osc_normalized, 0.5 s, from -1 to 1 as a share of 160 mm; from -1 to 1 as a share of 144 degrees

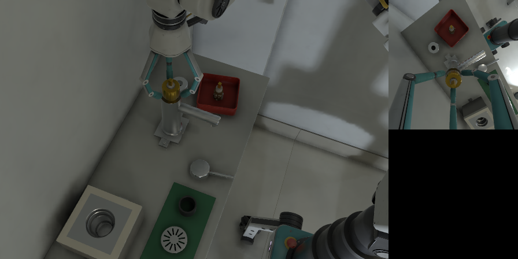R 549 -106 177, 0 0 -100, -41 91 0, 48, tips 0 -30 199, 26 15 200, -27 15 200. Base. Camera 369 355 840, 13 -49 -86, -95 -31 4

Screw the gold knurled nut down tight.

[-0.003, 0.000, 0.001, 0.001, 0.002, 0.442, 0.45, 0.000, 0.000, 0.000, 0.000, 0.000, 0.000, 0.000, 0.000, 0.000, 0.000, 0.000, 0.000]
